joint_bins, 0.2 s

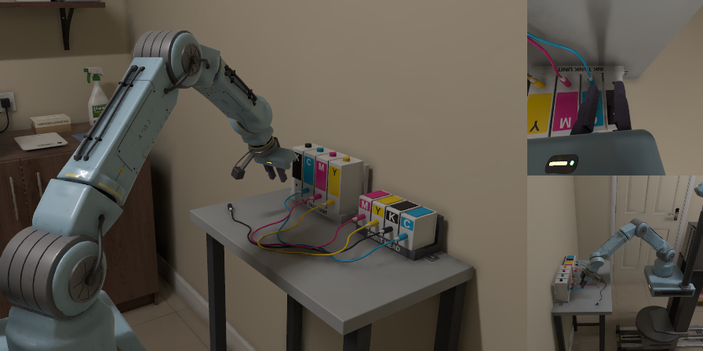R joints -32 44 -4 81 -13 31 7, 665 324 98, 45 15 -88, -33 94 0, 24. Torso joints 484. Camera -62 -721 525, 53 79 -32, 83 -55 0

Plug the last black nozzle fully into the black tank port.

136 122 147 143 128 116 108 83 128
